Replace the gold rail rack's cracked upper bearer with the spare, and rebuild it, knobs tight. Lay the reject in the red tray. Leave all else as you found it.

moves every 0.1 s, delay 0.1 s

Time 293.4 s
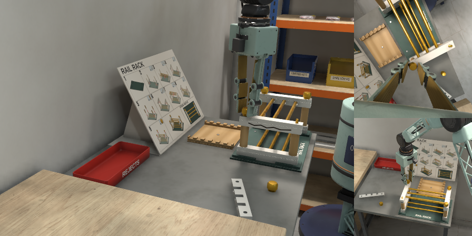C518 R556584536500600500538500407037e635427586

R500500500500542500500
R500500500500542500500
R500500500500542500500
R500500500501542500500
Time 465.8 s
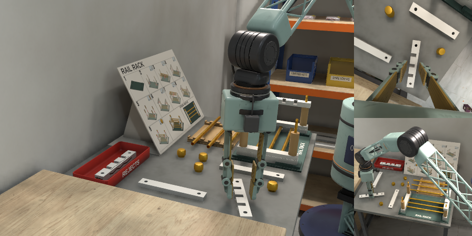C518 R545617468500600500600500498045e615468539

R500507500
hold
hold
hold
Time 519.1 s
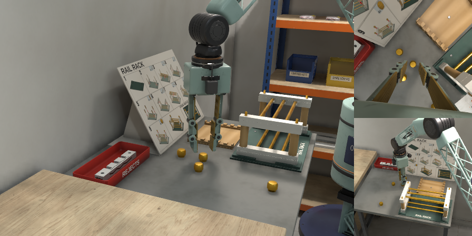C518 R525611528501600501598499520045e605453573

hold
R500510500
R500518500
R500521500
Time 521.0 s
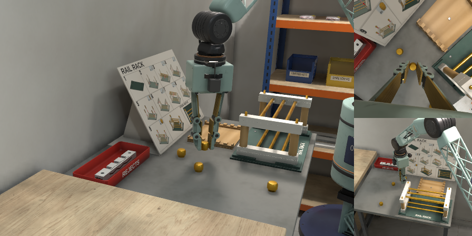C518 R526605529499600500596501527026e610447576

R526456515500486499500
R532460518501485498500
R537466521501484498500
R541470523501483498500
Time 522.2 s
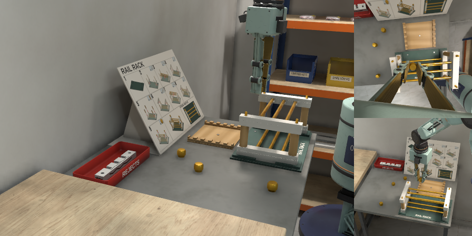C518 R571572558498600499556502583026e654414602

R549495527501482498500
R548497526501482498500
R548500527502483497500
R548503527501484497500
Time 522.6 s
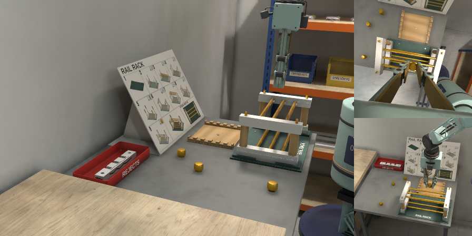C518 R593570572498600499529502596026e675407614

R548506527501485498500
R547509527501486498500
R541515524501488498500
R534520519502491498500
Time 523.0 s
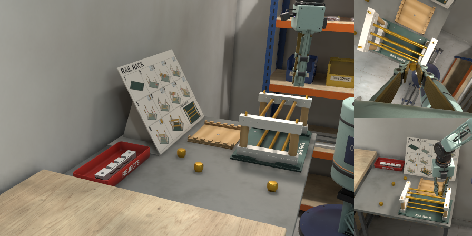C518 R612573584499600499508501600026e688404622

R521520512502494498500
R510516505501496499500
R502509501
R501503500
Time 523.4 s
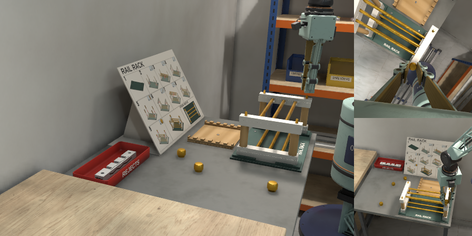C518 R619580588499600500500500600026e687404621

hold
hold
hold
R500502500
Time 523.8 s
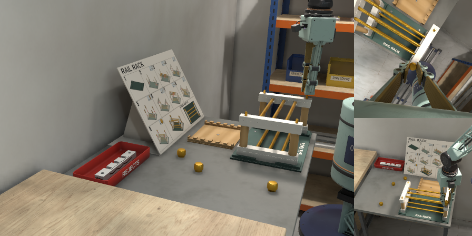C518 R619580588500600500499500600026e687405621

R500503500
R500504500
R500504501
R500505500
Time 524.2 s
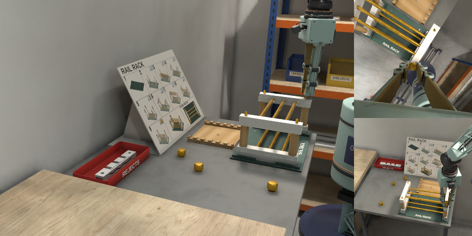C518 R619582588500600500499500600026e685405620

R500504500
R500503500
R500502500
R500501500
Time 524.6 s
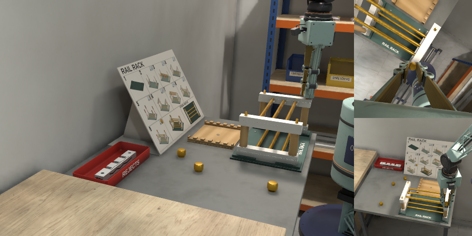C518 R619583588500600500499500600026e684405620

hold
hold
R500501500500517500500
R500501500500535500500
R500501500500543500500
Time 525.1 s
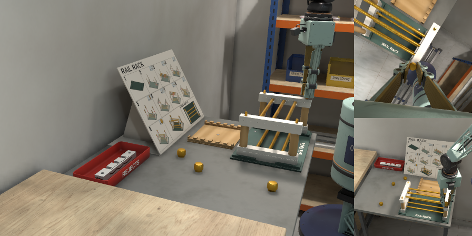C518 R619583588500600500508500600026e684405620

R500501500500543500500
R500501500500542500500
R500501500500543500500
R500501500500543500500
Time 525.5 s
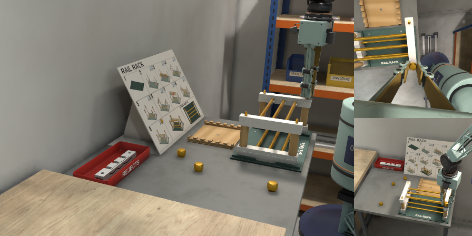C518 R619583589500600500570500572026e684405620

R500501500500543500500
R500501500500542500500
R500501500500543500500
R500501500500543500500
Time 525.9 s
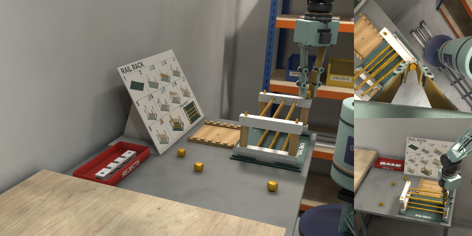C518 R619583589500600500598500518026e684405620

R500501500500543500500
R500501500500543500500
R500501500500543500500
R500501500500543500500
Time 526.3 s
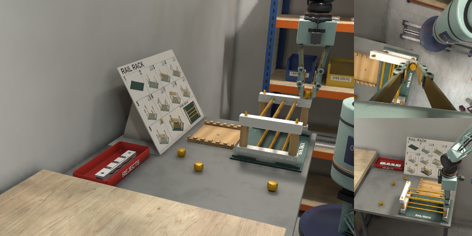C518 R619583589500600500590500457026e684405620

R500501500500543500500
R500501500500542500500
R500501500500543500500
R500501500500543500500
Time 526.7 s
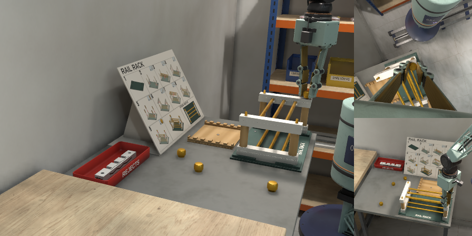C518 R619583589500600500549500413026e684405620

R500501500500543500500
R500501500500543500500
R499501500500543500500
R499501500500543500500
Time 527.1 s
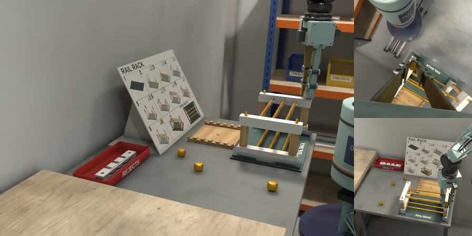C518 R619583588500600500489500401026e684405620

R500501500500543500500
R500501500500542500500
R500501500500542500500
R500501500500543500500
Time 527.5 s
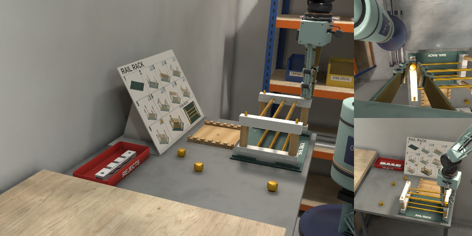C518 R619583588500600500433500425026e684405620

R500501500500543500500
R500501500500543500500
R500501500500542500500
R500501500500542500500
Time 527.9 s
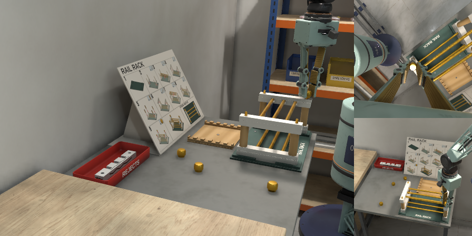C518 R619583588500600500402500479026e684405620

R500501500500543500500
R500501500500543500500
R500501500500538500510
R500501500500523500500
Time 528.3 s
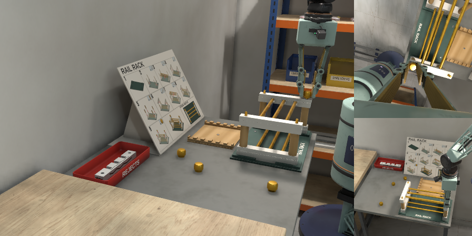C518 R619584588500600500408500539026e684405620

hold
R500500500500501500500
hold
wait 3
R500500500500483500500
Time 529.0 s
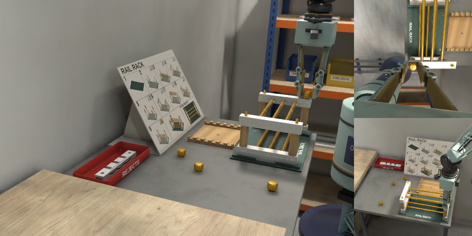C518 R619584588500600500414500551037e683405619

R500500500500466500500
R500500500500458500500
R500500500500457500500
R500500500500457500500
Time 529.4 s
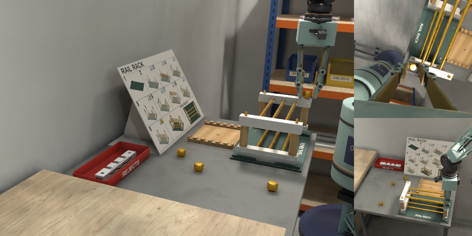C518 R619584588500600500400500506037e683405619

R500500500500458500500
R500500500500458500500
R500500500500458500500
R500500500500458500500
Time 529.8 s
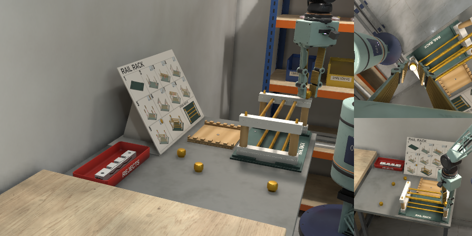C518 R619584588500600500412500453037e683405619

R500500500500458500500
R500500500500458500500
R500500500500458500500
R499500500500458500500
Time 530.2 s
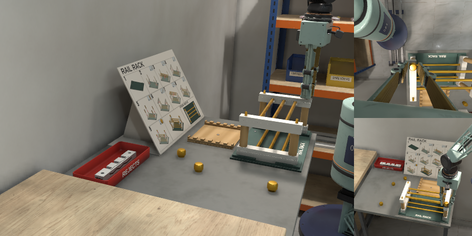C518 R619584588500600500455500411037e684405619

R499500500500458500500
R500500500501458500500
R501500500501458500500
R500500500500458500500
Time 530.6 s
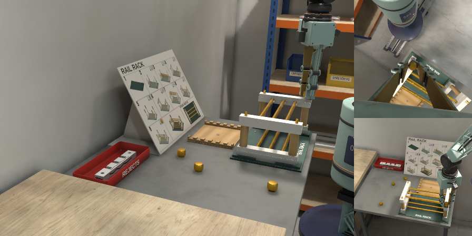C518 R619584588500600500516500401037e683405619

R500500501500458500500
R500500500500458500500
R500499500500458500500
R500499500500458500500
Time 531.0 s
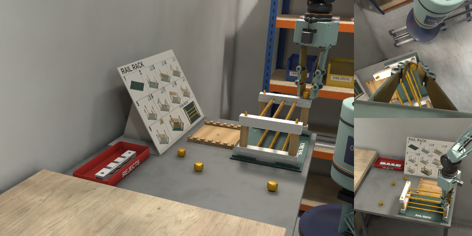C518 R619584588500600500575500434037e684405619

R500500500500458500500
R500501500500458500500
R500500500500458500500
R500499500500458500500
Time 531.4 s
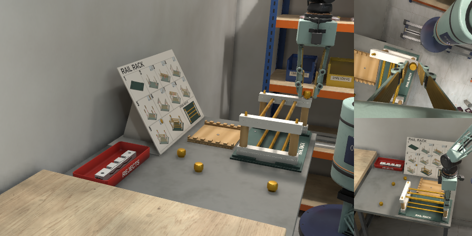C518 R619584589500600500600500490037e684405619

R500500500500458500500
R500500500500458500500
R500500500500458500500
R500500500500458500500
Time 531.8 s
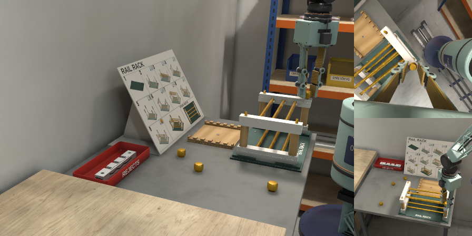C518 R619584588500600500587500550037e684405620

R500500500500458500500
R500500500500458500500
R500500500500458500500
R500500500500458500500
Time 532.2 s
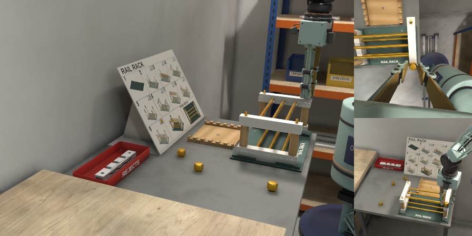C518 R619583588500600500549500587037e684405619

R500500500500463500478
R500500500500478500500
R500500500500492500500
hold
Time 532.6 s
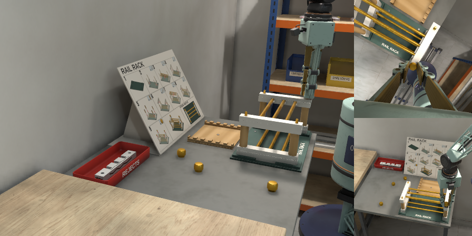C518 R619584588500600500500500600027e683405619

hold
hold
hold
R500500500500517500500
R500500500500534500500
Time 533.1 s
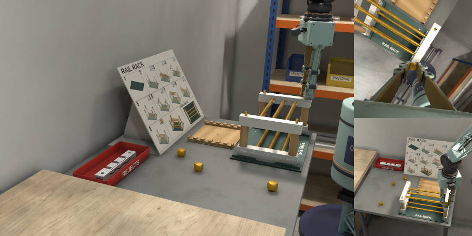C518 R619584588500600500501500600026e684405619

R500500500500542500500
R500500500500542500500
R500500500500542500500
R500500500500542500500
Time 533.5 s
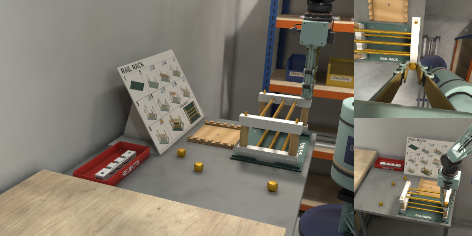C518 R619584588500600500558500581026e684405620

R500500500500542500500
R500500500500542500500
R500500500500543500500
R500500500500542500500
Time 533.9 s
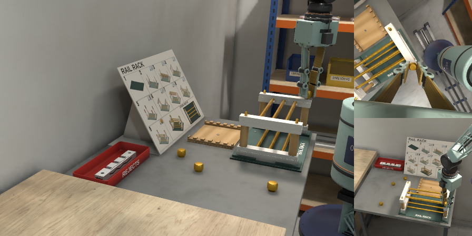C518 R619584589500600500595500532026e684405620

R500500500500542500500
R500500500500542500500
R500500500500542500500
R500500500500542500500
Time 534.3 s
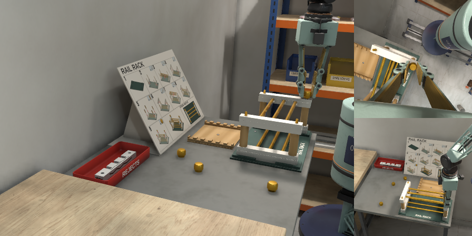C518 R619584589500600500596500471026e684405619

R500500500500542500500
R500500500500542500500
R500500500500542500500
R500500500500543500500
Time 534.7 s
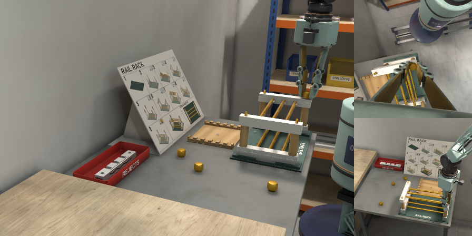C518 R619584588500600500561500421026e683405619

R500500500500542500500
R500500500500542500500
R500500500500542500500
R500500500500542500500
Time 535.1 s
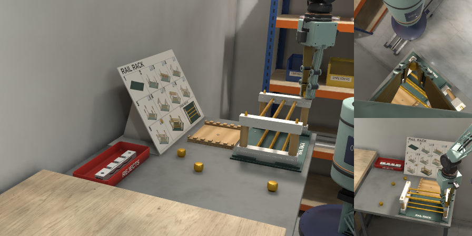C518 R619584588500600500504500400026e683405619

R500500500500542500500
R500500500500542500500
R500500500500542500500
R500500500500542500500
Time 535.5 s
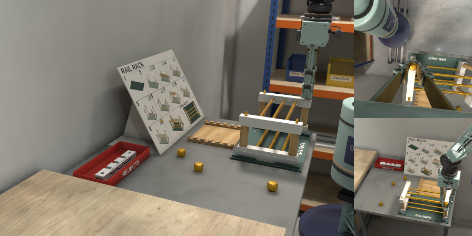C518 R619584588500600500445500416026e683405619

R500500500500542500500
R500500500500543500500
R500500500500543500500
R500500500500542500500
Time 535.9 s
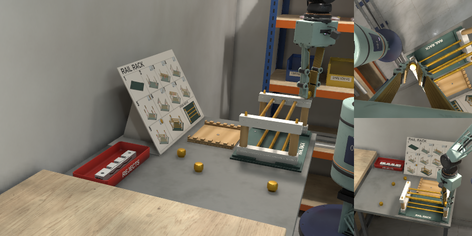C518 R619584588500600500407500464026e683405619

R500500500500542500500
R500500500500542500500
R500500500500542500500
R500500500500537500510
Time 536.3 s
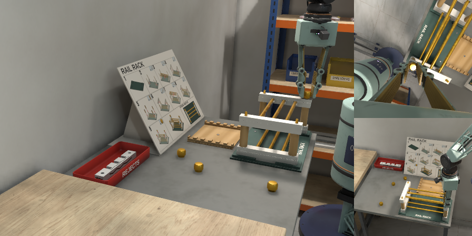C518 R619584588500600500403500525026e683405619

R500500500500522500500
R500500500500508500500
hold
hold
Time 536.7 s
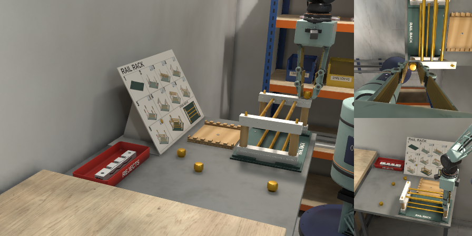C518 R619584588500600500414500551037e683405619

hold
hold
R500500500500483500500
R500500500500466500500
R500500500500458500500
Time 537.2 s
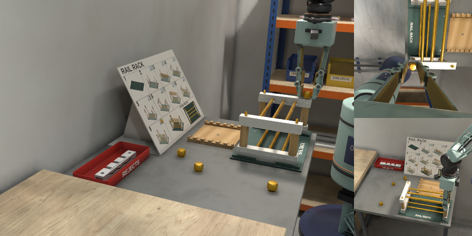C518 R619584588500600500407500536037e683405619

R500500500500457500500
R500500500500457500500
R500500500500458500500
R500500500500458500500
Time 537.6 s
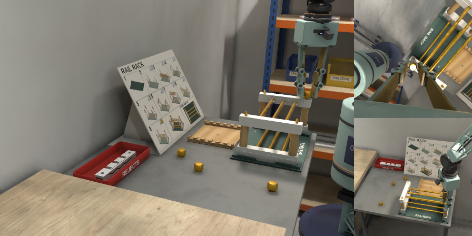C518 R619584588500600500403500475037e683405619

R500500500500458500500
R500500500500458500500
R500500500500458500500
R500500500500458500500
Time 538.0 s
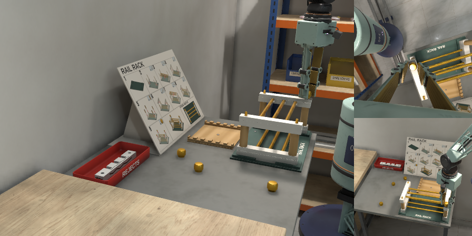C518 R619584588500600500436500423037e683405619

R500500500500458500500
R500500500500458500500
R500500500500458500500
R500500500500458500500
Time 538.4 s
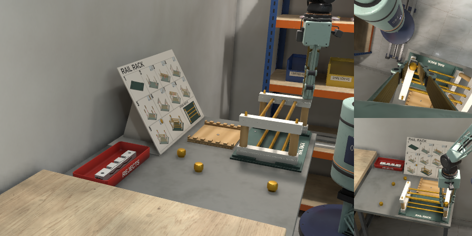C518 R619584588500600500492500400037e683405619

R500500500500458500500
R500500500500458500500
R500500500500458500500
R500500500500458500500
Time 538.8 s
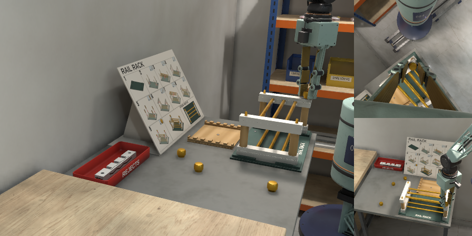C518 R619584588500600500551500414037e683405619

R500500500500458500500
R500500500500458500500
R500500500500458500500
R500500500500458500500
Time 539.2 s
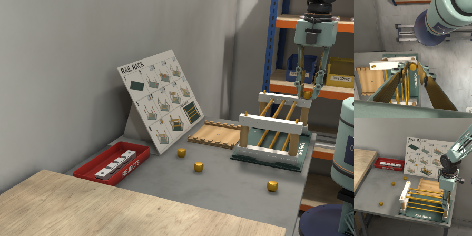C518 R619584588500600500592500460037e683405619

R500500500500458500500
R500500500500458500500
R500500500500458500500
R500500500500458500500
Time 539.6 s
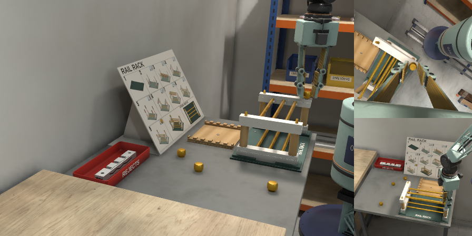C518 R619584588500600500599500513037e683405619

R500500500500458500500
R500500500500458500500
R500500500500458500500
R500500500500458500500
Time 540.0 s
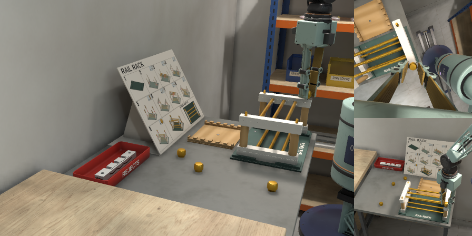C518 R619584588500600500573500568037e683405619

R500500500500458500500
R500500500500458500500
R500500500500463500478
R500500500500478500500
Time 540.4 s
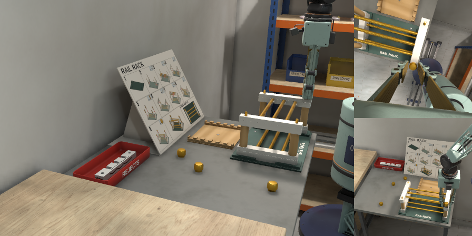C518 R619584588500600500512500599037e683405619

R500500500500492500500
hold
R500500500500500500500
hold
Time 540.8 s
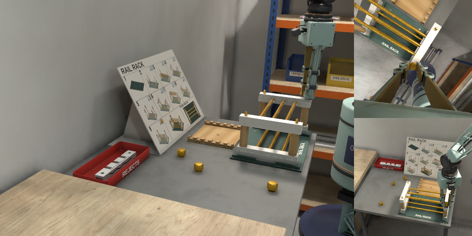C518 R619584588500600500499500600027e683405619

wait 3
R500500500500517500500
R500500500500535500500
R499500500500542500500
R499500500500542500500
